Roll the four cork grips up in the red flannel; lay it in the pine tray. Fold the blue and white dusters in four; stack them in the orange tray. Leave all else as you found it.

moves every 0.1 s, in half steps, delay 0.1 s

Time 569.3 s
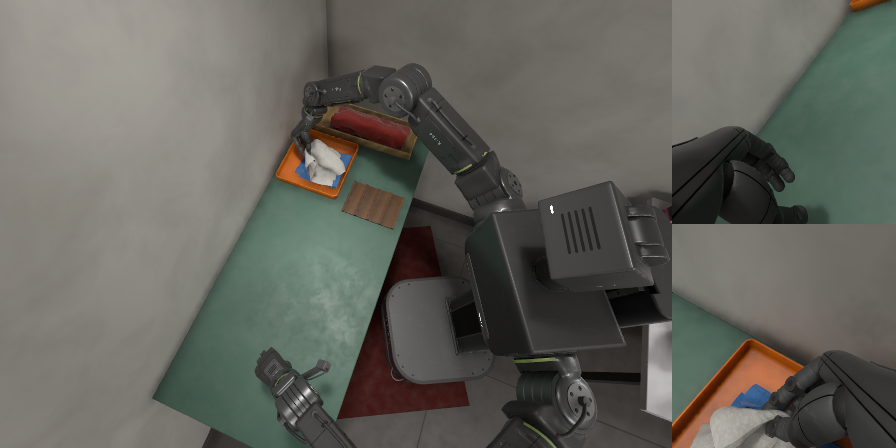C567 R478728409523583450412539525000t512532605i523542605m504544606r490536601l477540592e543646391 L468719251500600500577500436022t513478604i518444605m503443605r490443603l477442592e541655189

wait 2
R500504500
R498508501
R495514503500502498500
R493518504
R491520504
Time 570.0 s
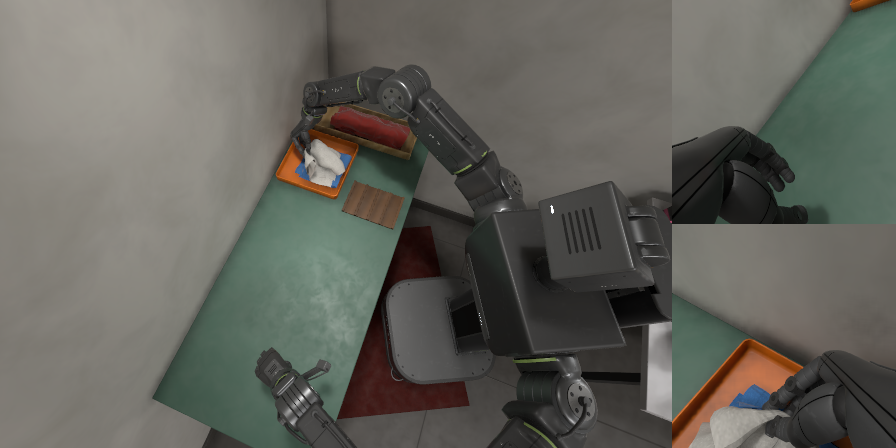C567 R478729409523583450412539525000t512532605i523542605m504544606r490536601l477540592e543648391 L469719251500600500577500436022t513478604i518444605m503443605r490443603l477442592e541655189

R491520504
R493520504500500500500
R495520503
R498516501
R498512501500500500500
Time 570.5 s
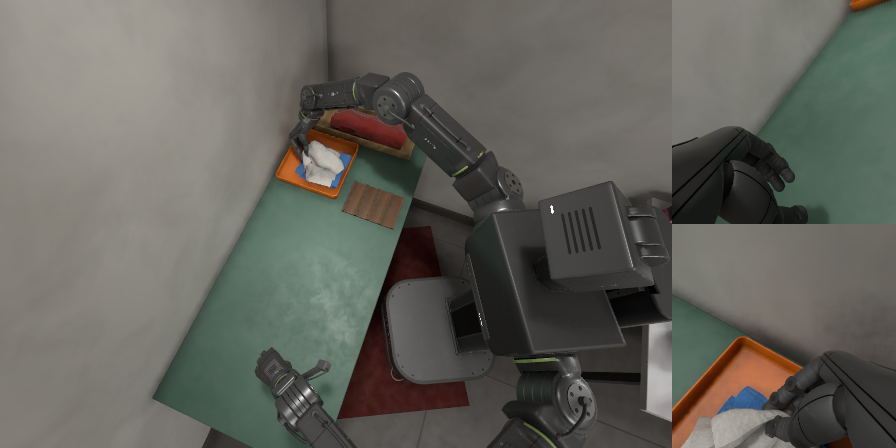C567 R476733411523583450412540526000t512532605i523542605m504544606r490536601l477540592e540653391 L469719251500600500577500436022t513478604i518444605m503443605r490443603l477442592e541655189

hold
hold
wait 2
Rt503524490r500501500
Rt502516493i494494497m500496497r499506501l499504500
Rt501501498i495505500m499505499r499512502l498511501
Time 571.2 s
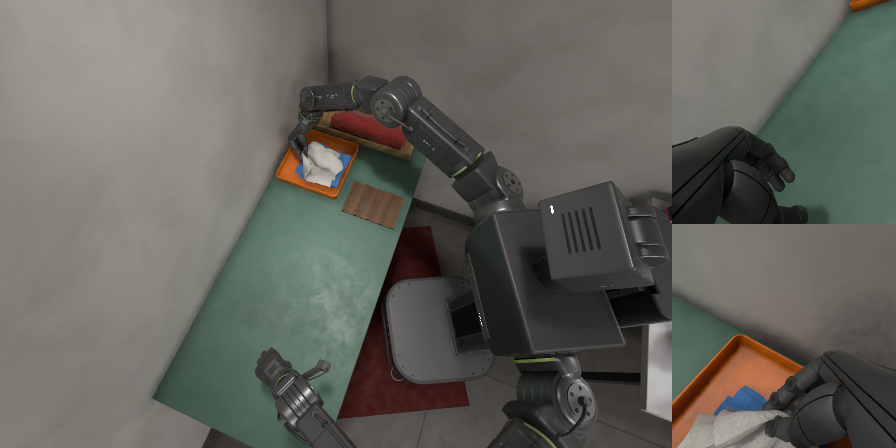C567 R475735411524583449412541526000t512532605i523542605m504544606r490536601l477540592e539655391 L469719251500600500577500436022t513478604i518444605m503443605r490443603l477442592e541655189

Rt501492499i496511500m499511499r500517501l499514500
Rt501490500i499513500m500511499r500511500
Rt500491501i499510500m500507500r501508500
Rt500496500i499503499m500502500r500504500l501504500
Rt500499500
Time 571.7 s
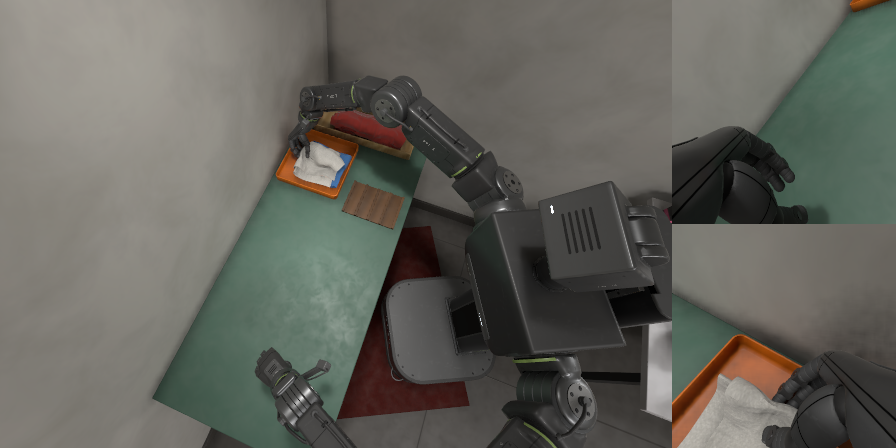C567 R475735411524583449412540526019t513524604i518556606m503556605r489553602l476554592e539655391 L469719251500600500577500436022t513478604i518444605m503443605r490443603l477442592e541655189

Ri500499500
hold
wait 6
R502496499501500502500
R502490500502498507500
R501480502505498512500
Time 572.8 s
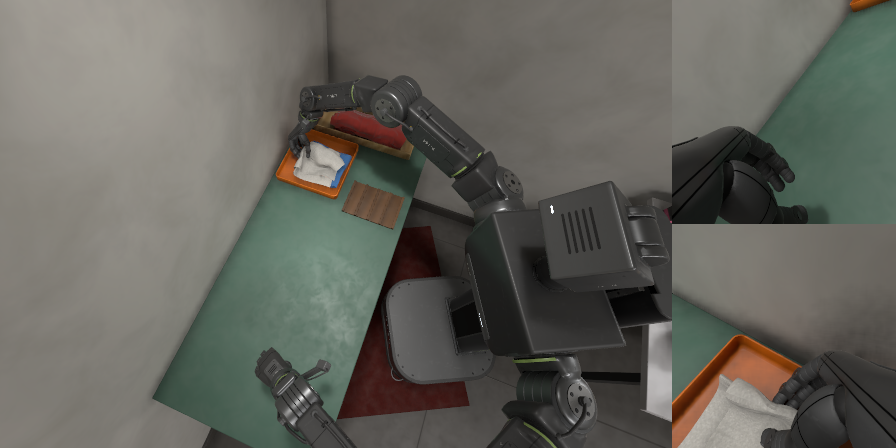C567 R475734411523583450412540526020t513523604i518555605m503556605r489555602l477557592e540655391 L468719251500600500577500436022t513478604i518444605m503443605r490443603l477442592e541655189

R501474504509498515500
R501466504514496518500
R505462505516496518500
R507456504520496519500
R514452503520496517500
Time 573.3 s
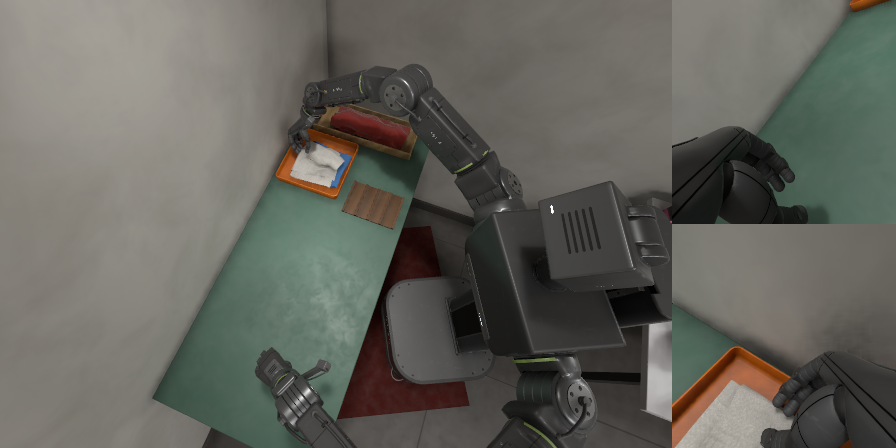C567 R475728412515589457408528526020t513523604i518555605m503556605r489555602l477557592e544648393 L469719251500600500577500436022t513478604i518444605m503443605r490443603l477442592e541655189

R516450500522496518500
R523452499521496515500
R530458497519498513500
R534462496518498511500
R537466493518498509500
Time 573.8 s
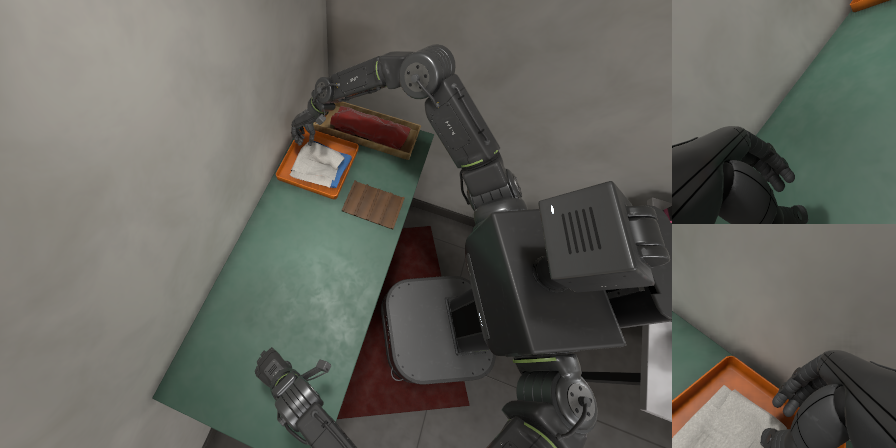C567 R479719413504595471405513527020t513523604i518555605m503556605r489555602l477557592e553635393 L469719251500600500577500436022t513478604i518444605m503443605r490443603l477442592e541655189

R539466493518498509500
R539466493517500508500
R539466493517500508500
R532472494513498507500
R526478494511498505500
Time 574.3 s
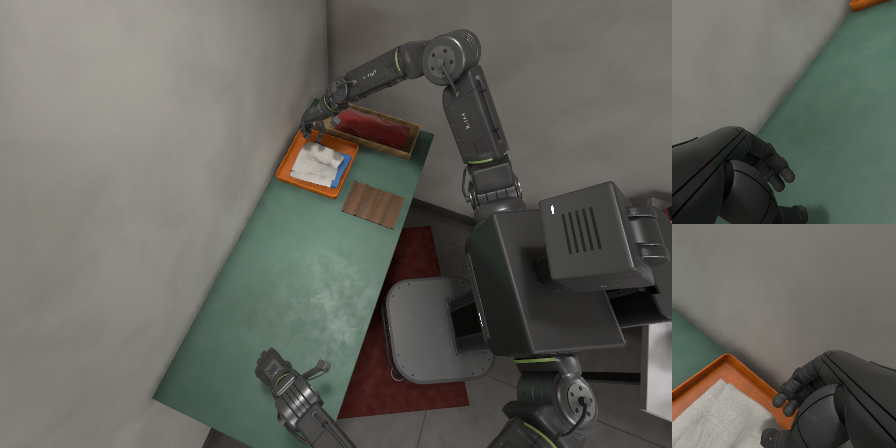C567 R486712413498598483404503528020t513523604i518555605m503556605r489555602l477557592e563626392 L469719251500600500577500436022t513478604i518444605m503443605r490443603l477442592e541655189

R516488496
R509494498504500501500
hold
R502500499
hold
hold
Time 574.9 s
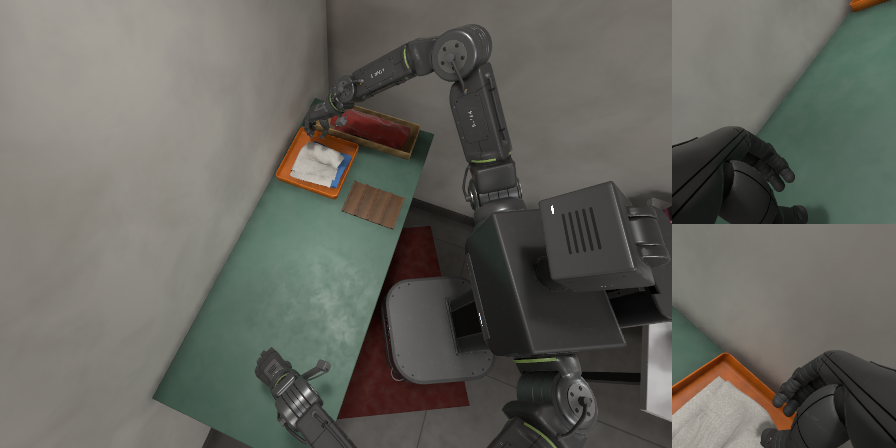C567 R488710412496599487404500527020t513523604i518555605m503556605r489555602l477557592e567622391 L469719251500600500577500436022t513478604i518444605m503443605r490443603l477442592e541655189

R507504489502500500500
R515508479504500499500
R525512465509500498500
R532516454511500497500
R535522449513500497500
R535528449513500497500
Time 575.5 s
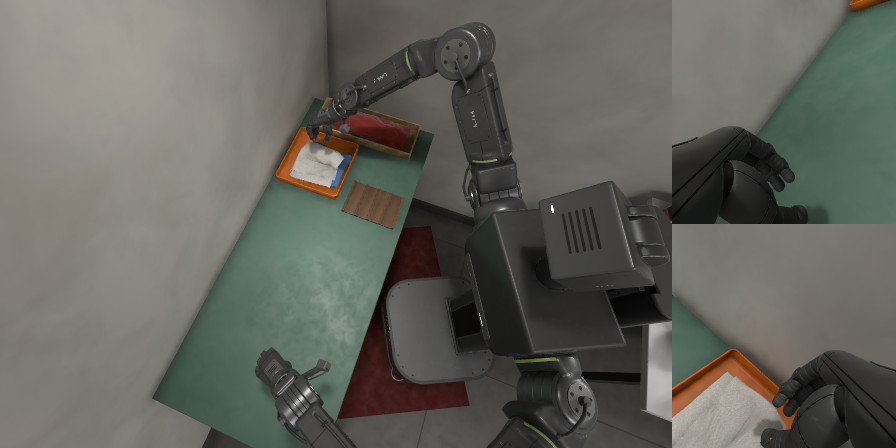C567 R491711408497599490404500527020t513523604i518555605m503556605r489555602l477557592e567620390 L469719251500600500577500436022t513478604i518444605m503443605r490443603l477442592e541655189

R534534453511500497500
R531534456509500496500
R528532464507500496500
R522526470
R515516481
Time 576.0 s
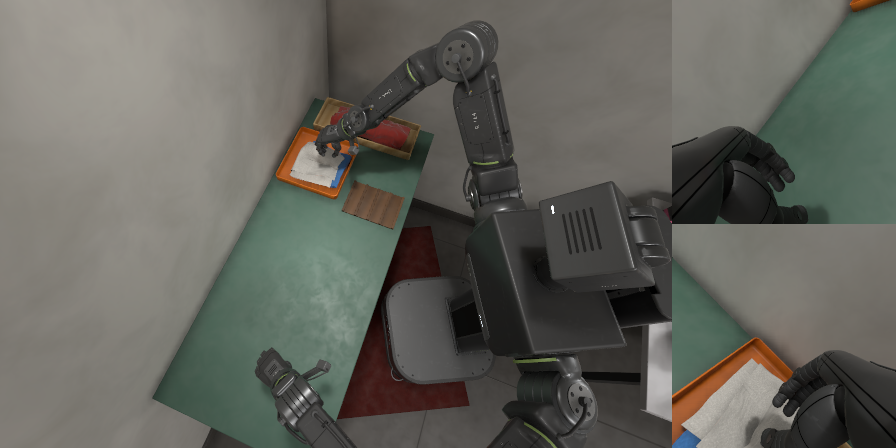C567 R498718399499600498404500528020t513523604i518555605m503556605r489555602l477557592e566617386 L469719251500600500577500436022t513478604i518444605m503443605r490443603l477442592e541655189

R509508490502498500500
hold
hold
R502502500500500500500
hold
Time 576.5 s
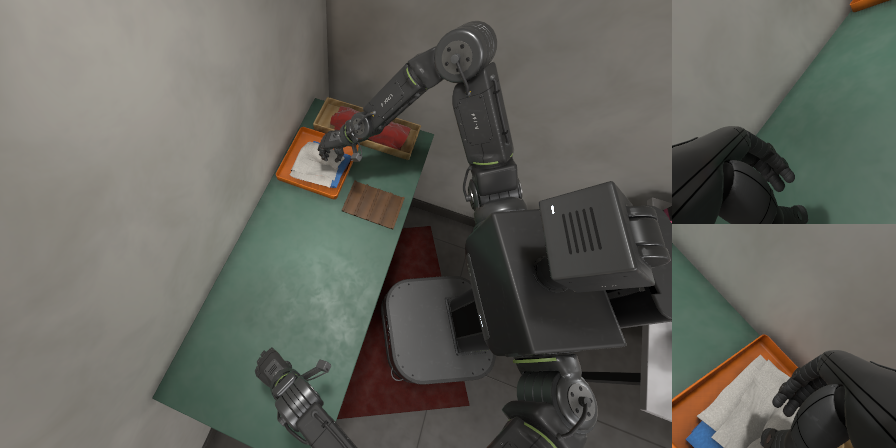C567 R499719397500600500404500527020t513523604i518555605m503556605r489555602l477557592e566618386 L469719251500600500577500436022t513478604i518444605m503443605r490443603l477442592e541655189

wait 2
R499510496500494500500t500495500i500506500m500505500r500506500l500506500
R493518494500488500500
R488532491500478500500i500504500
R482542489500470500500t500498500
R482548489500468500500
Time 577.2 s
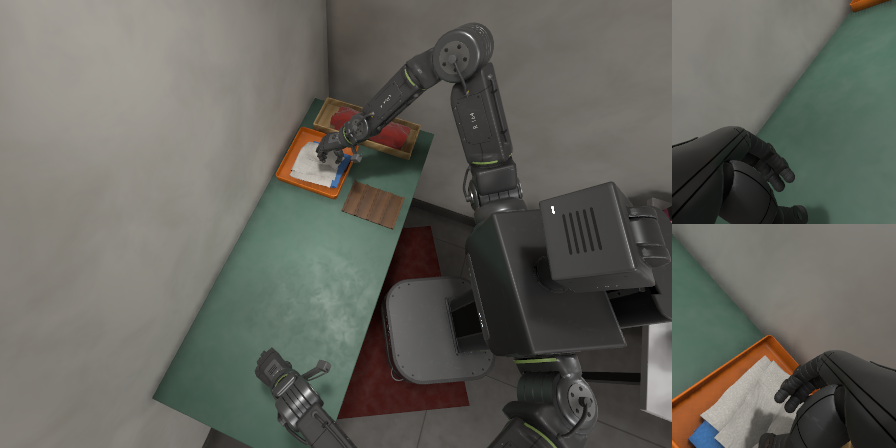C567 R498722397500600500402500522029t513519604i518561605m503560605r489561602l477563592e566620389 L469719251500600500577500436022t513478604i518444605m503443605r490443603l477442592e541655189

R484546490500470500500
R487542493500476500500
R491536496500482502500
R495530497500488502500
R497522497500492502500
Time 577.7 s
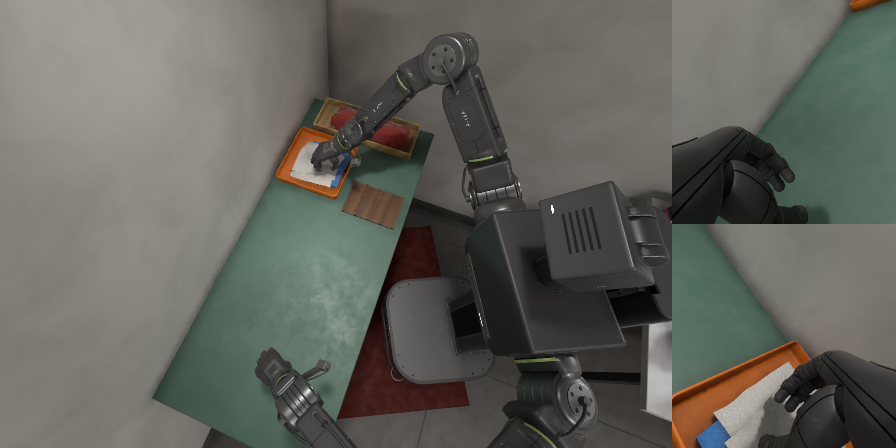C567 R495731395501600500400501502030t512518604i518561605m503561605r489561602l477563592e564630396 L469719251500600500577500436022t513478604i518444605m503443605r490443603l477442592e541655189

hold
hold
R502502499
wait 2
R500502498
R500504498
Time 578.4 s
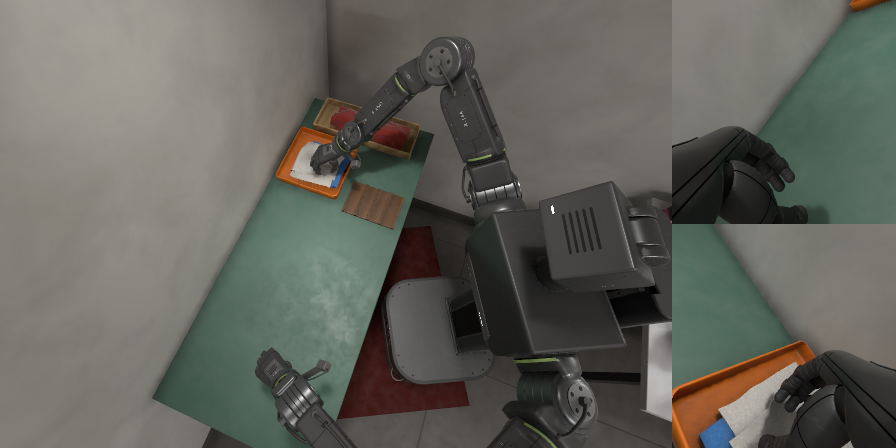C567 R494734395500600500400500499030t512518604i518561605m503561605r489561602l477563592e564633399 L469719251500600500577500436022t513478604i518444605m503443605r490443603l477442592e541655189

R500506498
R502510499
R502512499502498500500
R502514499
R502514499
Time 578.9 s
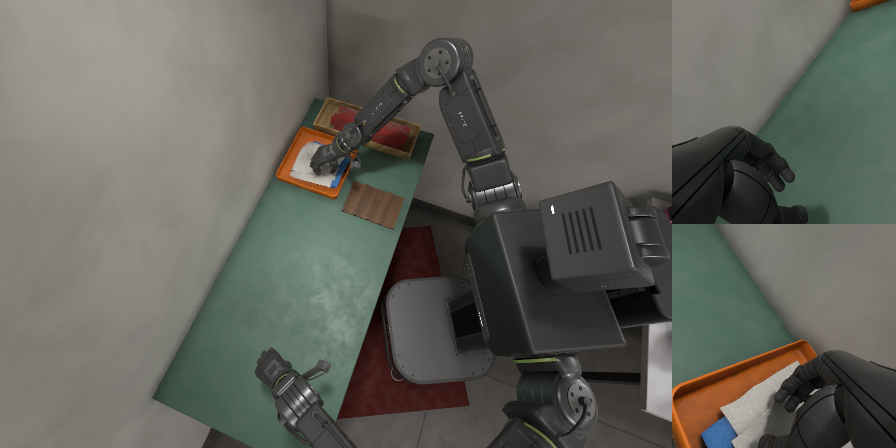C567 R494735395500600500400500498030t512518604i518561605m503561605r489561602l477563592e563634399 L469719251500600500577500436022t513478604i518444605m503443605r490443603l477442592e541655189

R502512499
hold
hold
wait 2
R501502502
R503502505
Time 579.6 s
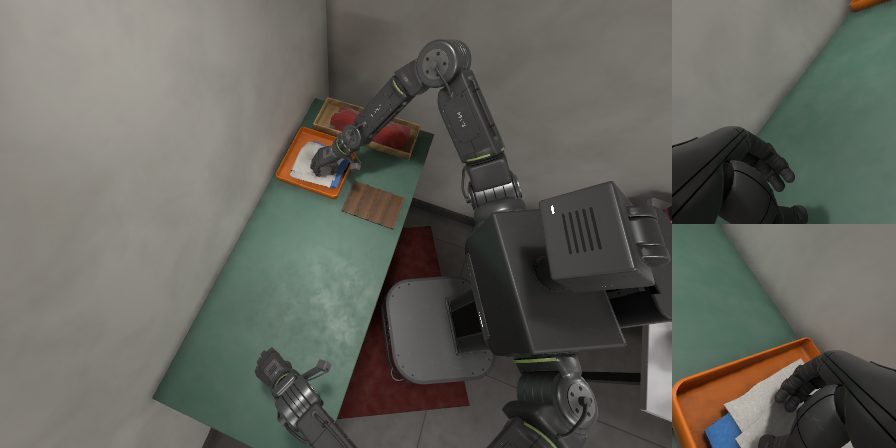C567 R494737395500600500400500498030t512518604i518561605m503561605r489561602l477563592e563636400 L469719251500600500577500436022t513478604i518444605m503443605r490443603l477442592e541655189

R504502509
R507502512
R508502516
R510502519498500500500
R509502521
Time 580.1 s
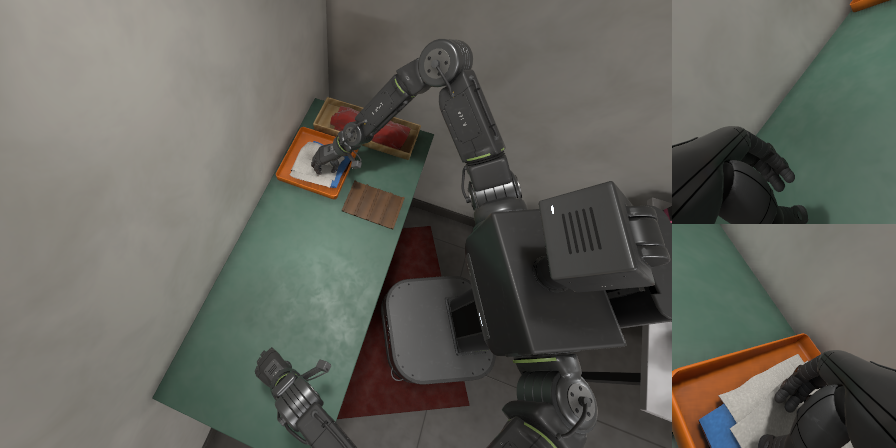C567 R495737397500600500400500498030t512518604i518561605m503561605r489561602l477563592e564636401 L469719251500600500577500436022t513478604i518444605m503443605r490443603l477442592e541655189

R509502521
R511500521
R511500521
R511500521
R511502521
